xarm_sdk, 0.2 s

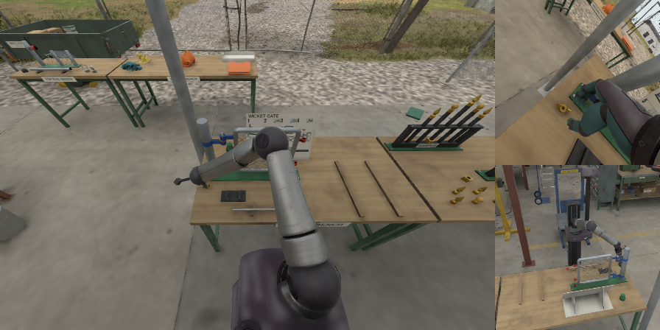R 527 386 856, 1 -5 -100, 96 26 0, 35, tips 15 22 124, 24 72 125, 7 72 125, -10 41 66, -22 39 60. Base. Head 0 50. Camera 19 156 1611, 64 0 -77, 0 -100 0
arm.set_servo_cartesian([527.4, 385.9, 855.5, -179.7, 3.0, 105.4])
arm.set_gripper_position(312)
arm.move_thumb(15.1, 21.7, 124.0)
arm.move_index(23.6, 71.9, 125.2)
arm.move_middle(6.5, 72.0, 124.8)
arm.move_ring(-9.9, 40.5, 66.1)
arm.move_little(-21.6, 39.0, 59.9)
base.move(0.0, 0.0, 0.0)
head.move(-0.1, 50.0)

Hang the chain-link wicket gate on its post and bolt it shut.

arm.set_servo_cartesian([540.6, 394.9, 834.3, -179.9, 3.9, 102.9])
arm.set_gripper_position(315)
arm.move_thumb(15.3, 21.4, 124.0)
arm.move_index(23.6, 72.1, 125.2)
arm.move_middle(6.5, 72.1, 124.8)
arm.move_ring(-9.9, 40.5, 65.4)
arm.move_little(-20.6, 38.8, 59.5)
base.move(0.0, -0.2, 0.0)
head.move(0.0, 50.1)
